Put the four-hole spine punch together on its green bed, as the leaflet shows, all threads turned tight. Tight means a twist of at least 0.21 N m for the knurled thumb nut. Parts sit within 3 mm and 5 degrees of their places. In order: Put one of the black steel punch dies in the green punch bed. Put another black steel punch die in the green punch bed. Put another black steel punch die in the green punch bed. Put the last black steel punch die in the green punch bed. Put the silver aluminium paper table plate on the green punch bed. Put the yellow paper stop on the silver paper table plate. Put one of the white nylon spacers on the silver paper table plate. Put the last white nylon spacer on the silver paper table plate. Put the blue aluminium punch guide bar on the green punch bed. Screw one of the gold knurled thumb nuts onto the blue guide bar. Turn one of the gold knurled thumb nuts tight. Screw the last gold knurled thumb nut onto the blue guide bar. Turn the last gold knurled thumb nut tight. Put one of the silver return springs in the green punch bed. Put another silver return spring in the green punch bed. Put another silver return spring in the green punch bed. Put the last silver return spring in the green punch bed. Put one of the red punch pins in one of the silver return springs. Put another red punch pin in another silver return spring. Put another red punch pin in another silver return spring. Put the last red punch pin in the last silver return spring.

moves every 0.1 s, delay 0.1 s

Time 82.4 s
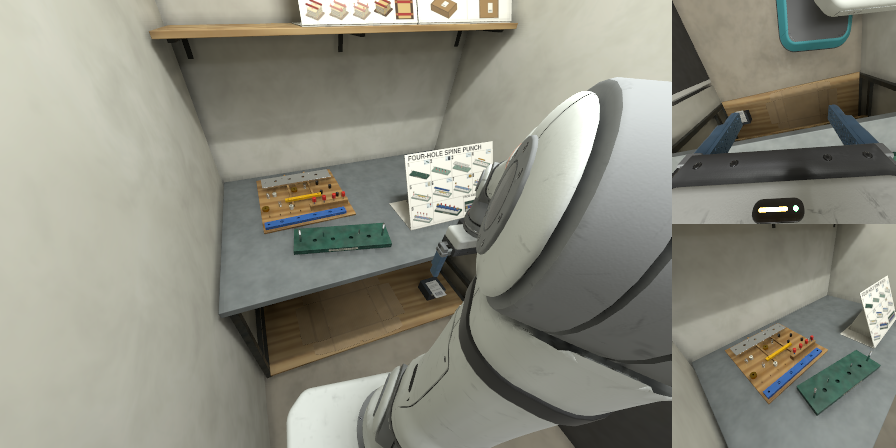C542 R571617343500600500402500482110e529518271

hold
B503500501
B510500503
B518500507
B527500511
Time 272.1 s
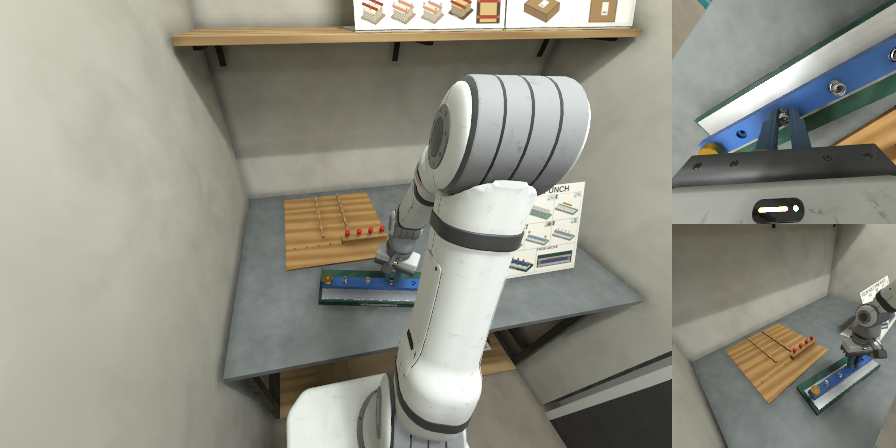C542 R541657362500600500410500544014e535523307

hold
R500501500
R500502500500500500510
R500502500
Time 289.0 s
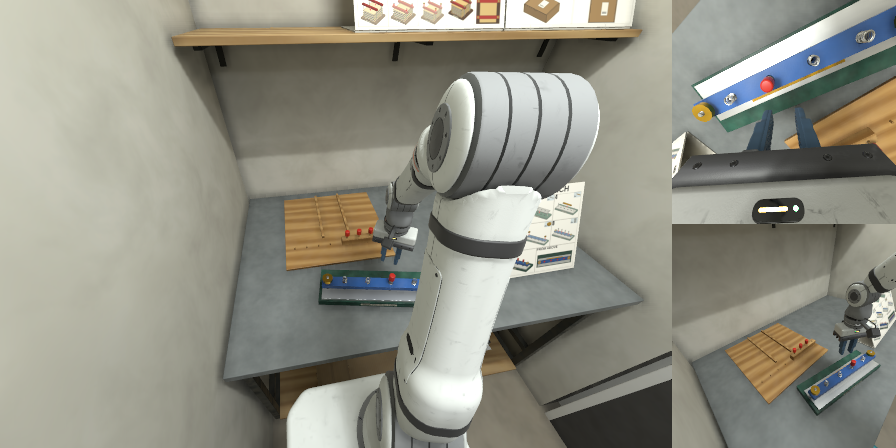C542 R538644377501600499406501535030e533524308

R491505557
R491506557501500501500
R492506557
R492507555
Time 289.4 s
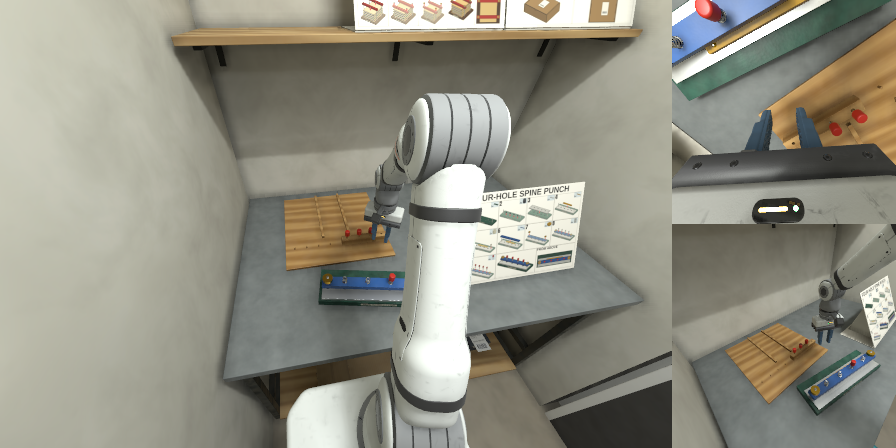C542 R534647402500600499406501535030e532533327

R492508550
R494510538
R496510525
R498507513
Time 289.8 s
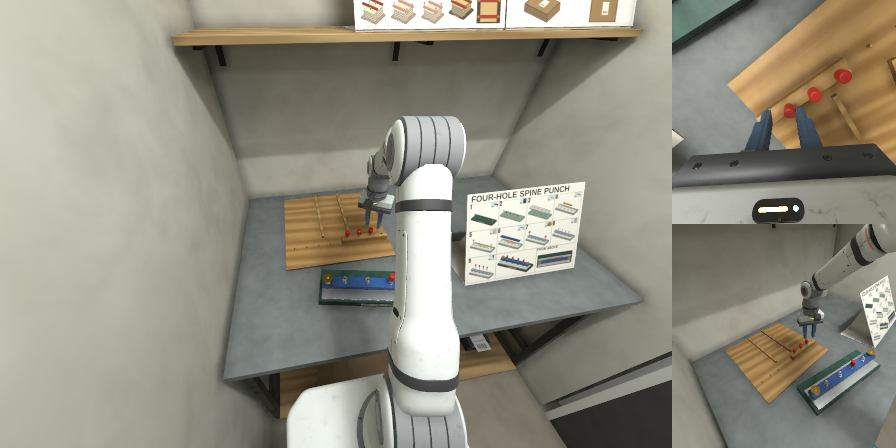C542 R531651419500600499406501535030e531543340

hold
hold
hold
hold
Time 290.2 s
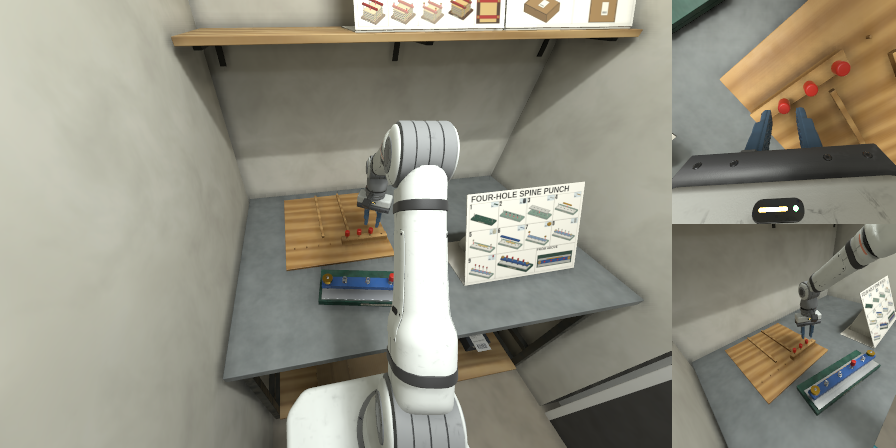C542 R531652420500600500406500535030e531544341

R500510500
R500518499
R500521499
R500516500
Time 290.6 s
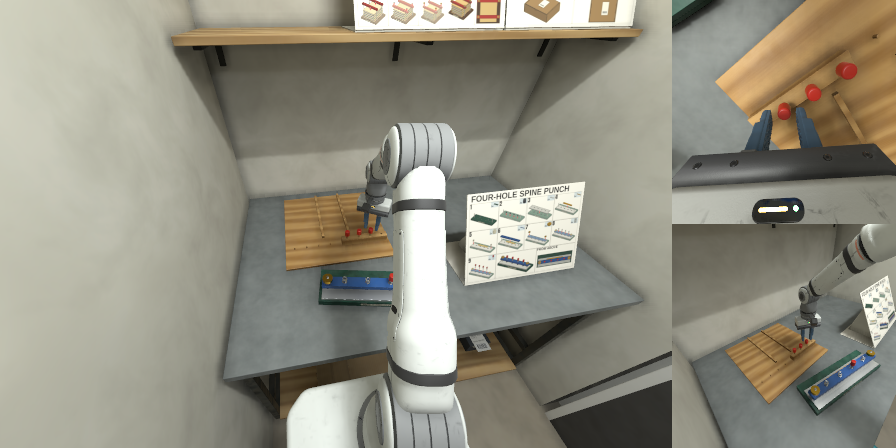C542 R531658420500600500406500535030e531546343

R500510499
hold
hold
R500499500500500500479
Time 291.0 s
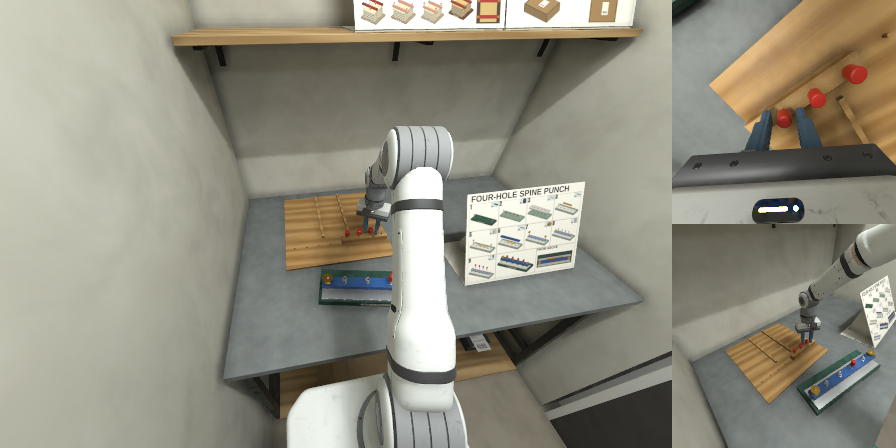C542 R531660420500600500406500535030e531547344

hold
hold
hold
hold
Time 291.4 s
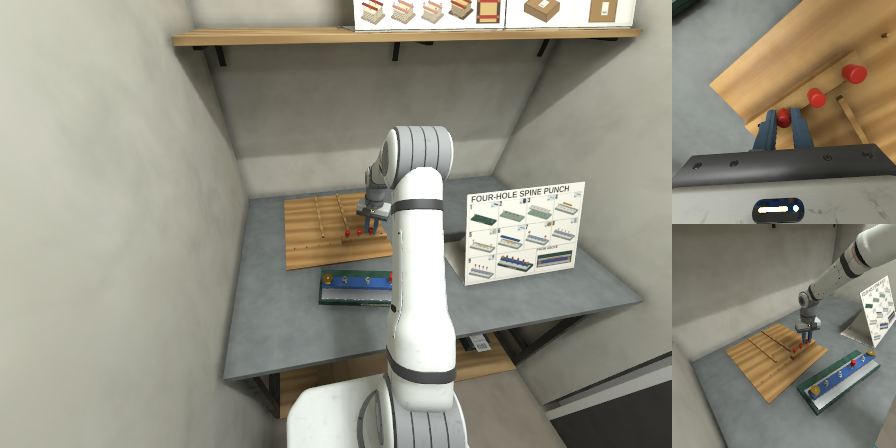C542 R531660420500600500406500535017e531547344

hold
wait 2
R500487500
R500474500
R499466497
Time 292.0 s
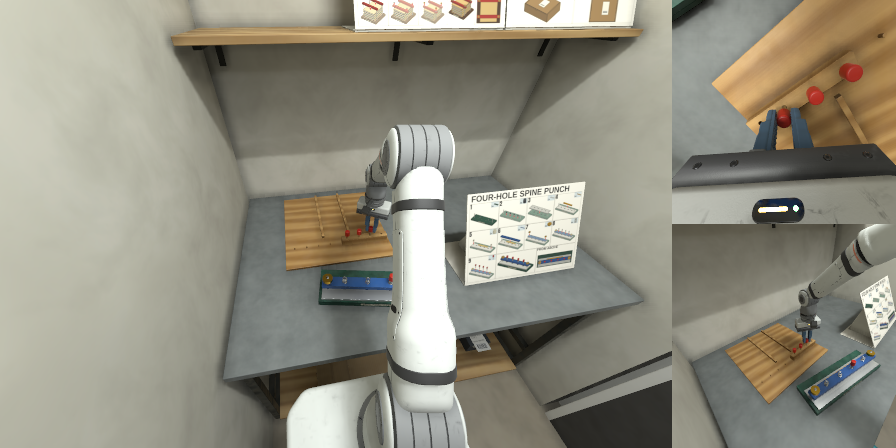C542 R531655420500600500406500535017e531545342

R499467492
R497472476
R495480459
R493486447
